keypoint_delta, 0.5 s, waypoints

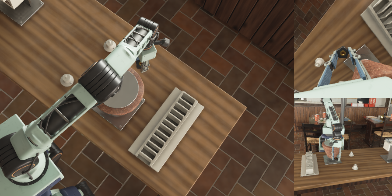R 98 1444 648, 1 100 0, 41 0 -91, 41. Base. Camera 1563, 8 94 33, 100 -8 0

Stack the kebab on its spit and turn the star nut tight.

R482386463507501489496501506 B500500500
